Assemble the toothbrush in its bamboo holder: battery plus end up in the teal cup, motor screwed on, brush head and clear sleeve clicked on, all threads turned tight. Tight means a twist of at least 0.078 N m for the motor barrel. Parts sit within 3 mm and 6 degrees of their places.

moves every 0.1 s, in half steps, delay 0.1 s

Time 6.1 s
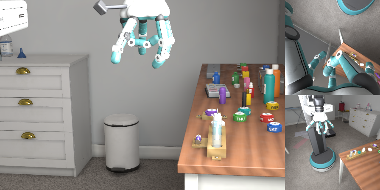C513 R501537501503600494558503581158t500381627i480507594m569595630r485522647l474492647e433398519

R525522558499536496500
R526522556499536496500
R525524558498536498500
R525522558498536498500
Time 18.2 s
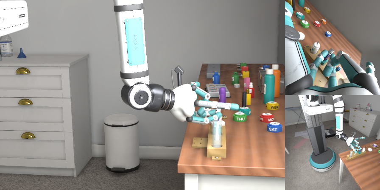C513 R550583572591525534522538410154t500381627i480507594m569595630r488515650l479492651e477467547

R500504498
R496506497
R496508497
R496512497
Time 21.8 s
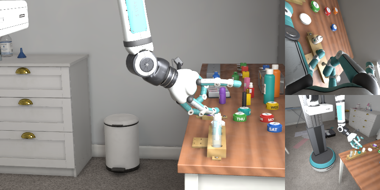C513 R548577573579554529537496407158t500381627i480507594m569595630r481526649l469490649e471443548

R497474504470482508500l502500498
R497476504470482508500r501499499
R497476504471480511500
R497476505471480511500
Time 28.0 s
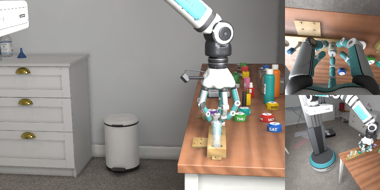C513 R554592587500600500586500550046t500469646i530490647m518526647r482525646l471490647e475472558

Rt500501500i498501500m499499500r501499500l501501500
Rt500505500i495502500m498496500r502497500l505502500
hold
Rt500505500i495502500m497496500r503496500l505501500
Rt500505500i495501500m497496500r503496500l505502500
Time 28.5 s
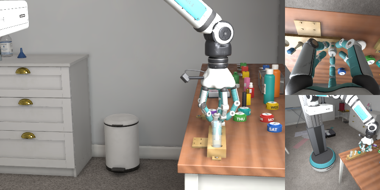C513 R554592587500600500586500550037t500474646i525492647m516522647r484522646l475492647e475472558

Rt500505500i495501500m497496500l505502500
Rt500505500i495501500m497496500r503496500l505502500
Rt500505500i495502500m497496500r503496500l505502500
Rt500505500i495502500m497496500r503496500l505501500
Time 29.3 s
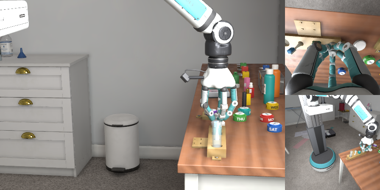C513 R554592587500600500586500550022t500482646i517494647m511516647r489516646l483495647e475472558

Rt500520487i472509479m483476480r517477481l528509479
hold
Rl527509481
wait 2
R496490499
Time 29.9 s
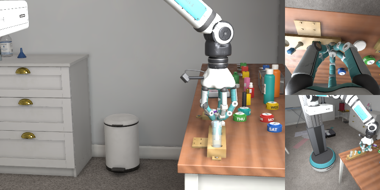C513 R554592587500600500586500550020t500484645i516495646m511515646r489515646l483495646e475472558

R496482499
R498470498
R499460496
R497444493
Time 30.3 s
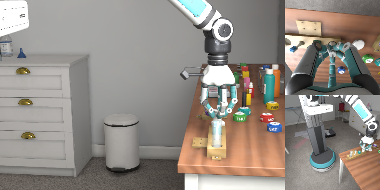C513 R554588587500600500586500550020t500484645i516495646m511515646r489515646l483495646e474466558

R495436485
R491444462
R489464443
R488490445
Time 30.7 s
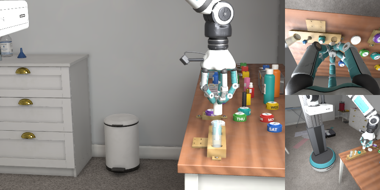C513 R553576581500600500586500550020t500484645i516495646m511515646r489515646l483495646e473454554

R490508457
R493516474
R496514487
R497508495
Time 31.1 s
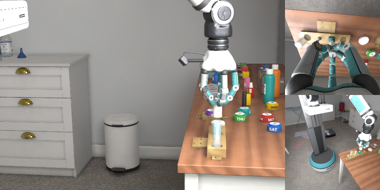C513 R551578574500600500586500550020t500484645i516495646m511515646r489515646l483495646e474453551

R498502498
hold
hold
hold
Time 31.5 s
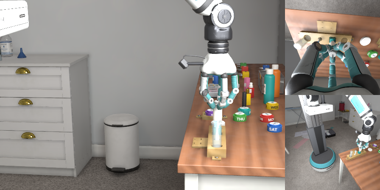C513 R551579573500600500586500550020t500484645i516495646m511515646r489515646l483495646e474454551

R498500500
R498502500
R496506497
R496508497
R498508498
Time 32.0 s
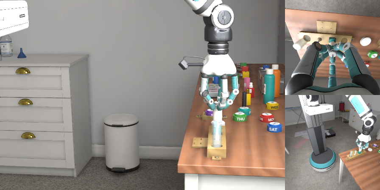C513 R551581573500600500586500550020t500484645i516495646m511515646r489515646l483495646e474455551

R498508498
R498508498
R498508500
R496506499
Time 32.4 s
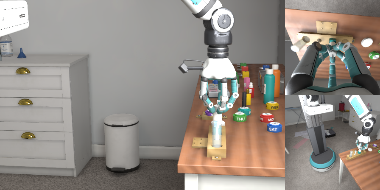C513 R551583573500600500586500550020t500484645i516495646m511515646r489515646l483495646e474456551

R496504497500504498500
R498500498500522498500
R498500498500546500500
R498500498500574500500
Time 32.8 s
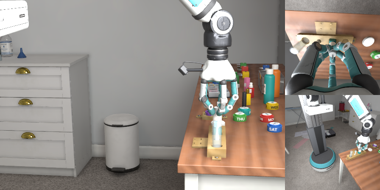C513 R551584573500600500592500539020t500484645i516495646m511515646r489515646l483495646e475457551

R498500498500594500500
R498500500500602500500t500518489l527510481
R498500498500604500500
R498500498500606500500
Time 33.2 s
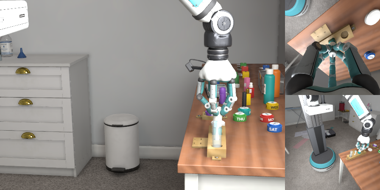C513 R551584573500600500596500470020t500484645i516495646m511515646r489515646l483495646e475457551

R496500497500606500500
R496500497500606500500
R498500498500604500500
R498500498500604500500
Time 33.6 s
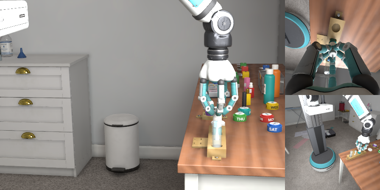C513 R551584573500600500545500411020t500484645i516495646m511515646r489515646l483495646e475458551

R496500497500606500500
R496500497500606500500
R496500497500604500500
R496500497500604500500
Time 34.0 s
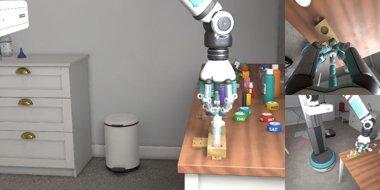C513 R551584573500600500477500403020t500484645i516495646m511515646r489515646l483495646e475458551

R496500497500602502500
R496500497500584502500
R496500497500560500500
R496500499500532500500
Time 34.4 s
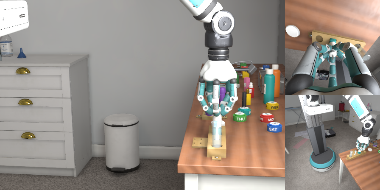C513 R552584573499600500415500448020t500484645i516495646m511515646r489515646l483495646e475458551

hold
hold
Rt500514492i478506486m487481486r512482487l521508486
R496500497500496500500t500505497i492502496m495493496r505494496l508503496
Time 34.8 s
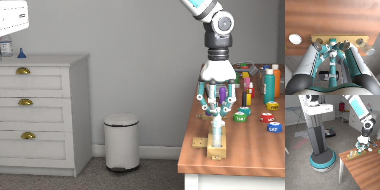C513 R552584573500600500410500456020t500484646i516495646m511515646r489515646l483495646e475458551

Rt500499500i501500500m500500501r500501500l500500501
R496498497500496500500m500501500l499500500
R496496497500496502500m500501500r500501500
R498496500500496500500t500500499i500500499m500500499l500500499
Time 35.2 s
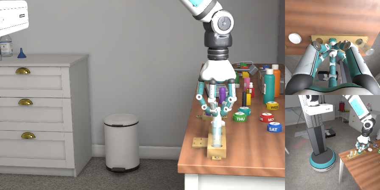C513 R551584573500600500411499454024t500481646i519494647m512517647r488517646l481494647e475458551

R498496500500496500500t500498499i502499499m501501499r499501499l498500499
R498494498500492500500r499501499
R498496498500476500500t500498500m501501499
R498496498502454500500t500499500
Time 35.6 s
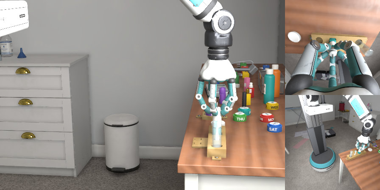C513 R551584573499600499416499446027t500479645i520494646m513518646r487518645l480494646e475458551

R498498500502428500500r501499500
R498498498500408500500
R498498498500400498500t500499501i501500501m500500501r500500501l499499501
R498496498500398498500
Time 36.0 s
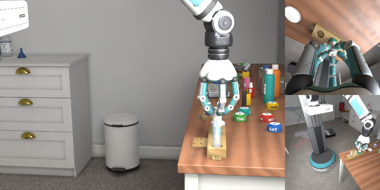C513 R552584573500600500466499406027t500479645i521493646m513519646r488517646l479494646e475457551

R498496498500398500500t500499501
R496498499500398500500
R496500499500398500500t500499500
R498498498500398500500
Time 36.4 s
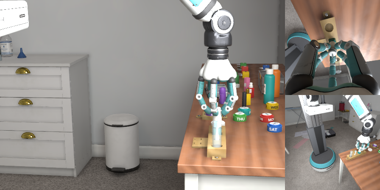C513 R551584573500600499541499409029t500478646i522493647m513518647r487518646l479493647e475457551

R498498498500398500500m501500500
R498498498502396500500
R498498498502396500500
R498498498500398500500
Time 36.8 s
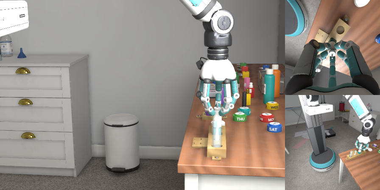C513 R552584573500600500594500465029t500477646i522493647m514518647r487518646l479493647e475457551

R496496497500398500500
R496496499500398500500
R498498498500398500500
R498498498500398500500
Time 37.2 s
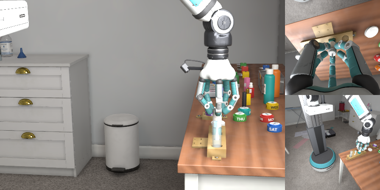C513 R551584573500600500591500541029t500477646i522493647m514518647r487518646l479493647e475457551

R498498498500398500500
R498498500500398500500
R498498500500396500500
R498496498500396500500
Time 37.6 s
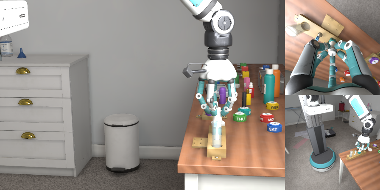C513 R552584573500600500536500593029t500477646i522493647m514518647r487518646l479493647e475457551

R498496498502398500500
R498498498502398500500
R496498497500398498500
R496498497500398498500
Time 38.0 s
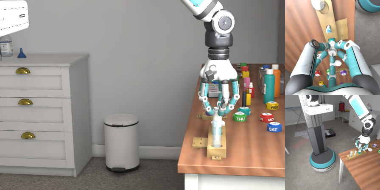C513 R551584573500600500460499591029t500477646i522493647m514518647r487518646l479493647e475457551

R498496500500398500500
R498498498500398500500
R498498498500398500500
R498498498500400500500
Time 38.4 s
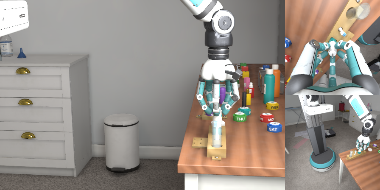C513 R552584573499600500407499537029t500477646i522493647m514518647r487518646l479493647e475458551

R498498500500418500500
R496498499502442500500
R496496497502470500500
R498496498
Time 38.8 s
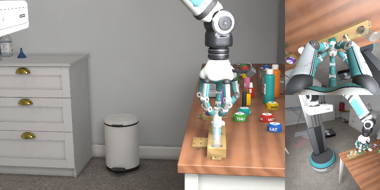C513 R551584573499600500400499492029t500477646i522493647m514518647r487518646l479493647e475458551

hold
R498498498500500498500
hold
R498498498500500500500
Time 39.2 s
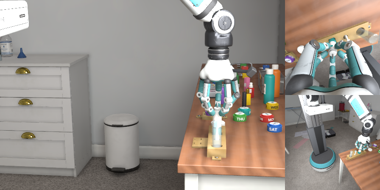C513 R552584573500600500400500491029t500477646i522493647m514518647r487518646l479493647e475457551

hold
hold
R496496499500502500500t500501500i498500500m499499500r500499500l502500500
Rt500504500i495501500m497496500r502496500l505501500
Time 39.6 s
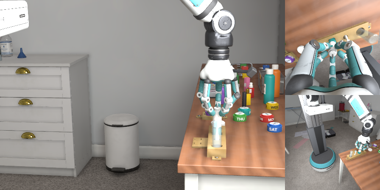C513 R552584573499600500400499491029t500477646i521493647m514518647r487518646l479493647e475458551

R498496498500502500500
R498498498500506500500t500504500i495502500m497496500r503496500l505502500
R498498498500524500500t500499500i498501499m499499499r501499499l502501499
R496498497500546500500t500507496i487504493m492490493r507490494l513504493
